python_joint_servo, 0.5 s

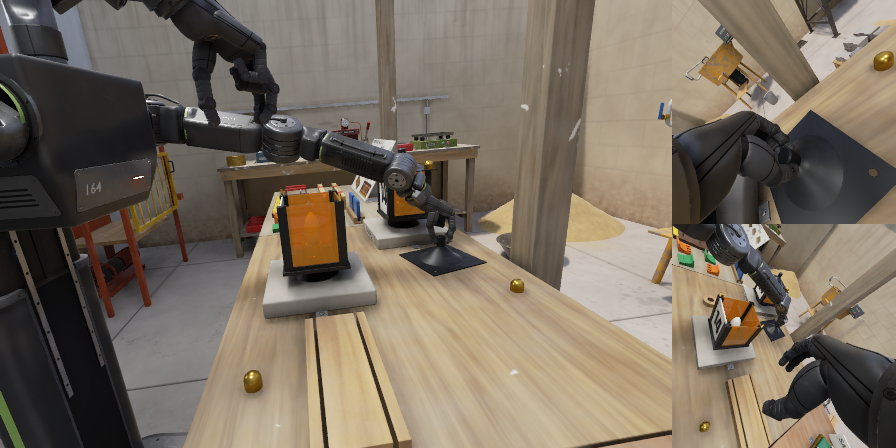R joints 140 65 -113 129 109 -60 18, 402 -158 362, 0 0 -100, 70 72 0, 48, tips 12 9 105, 20 70 105, 5 70 105, -8 33 56, -18 33 50. L joints 81 13 -115 29 82 -39 46, 744 224 54, 0 0 -100, -97 -25 0, 15, tips 12 -25 104, 21 -52 106, 5 -52 105, -8 -33 49, -18 -33 44. Torso joints 695. Base. Camera 529 -568 339, -5 96 -28, 100 3 -8
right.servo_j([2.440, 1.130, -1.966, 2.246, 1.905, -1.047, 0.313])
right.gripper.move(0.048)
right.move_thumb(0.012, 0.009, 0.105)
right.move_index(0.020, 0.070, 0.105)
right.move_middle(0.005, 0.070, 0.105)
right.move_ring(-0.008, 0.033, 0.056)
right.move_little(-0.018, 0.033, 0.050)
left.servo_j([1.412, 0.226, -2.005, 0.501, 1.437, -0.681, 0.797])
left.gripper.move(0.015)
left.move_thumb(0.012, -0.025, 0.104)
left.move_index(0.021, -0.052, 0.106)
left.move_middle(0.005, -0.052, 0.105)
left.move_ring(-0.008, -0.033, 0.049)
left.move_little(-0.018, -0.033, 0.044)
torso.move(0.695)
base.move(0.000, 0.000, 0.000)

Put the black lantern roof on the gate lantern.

right.servo_j([2.441, 1.132, -1.966, 2.250, 1.903, -1.047, 0.314])
right.move_little(-0.018, 0.033, 0.049)
left.servo_j([1.645, 0.344, -2.045, 0.777, 1.450, -0.824, 0.875])
left.gripper.move(0.000)
left.move_thumb(0.014, -0.040, 0.099)
left.move_index(0.019, -0.043, 0.103)
left.move_middle(0.005, -0.046, 0.102)
left.move_ring(-0.009, -0.035, 0.048)
left.move_little(-0.018, -0.034, 0.043)
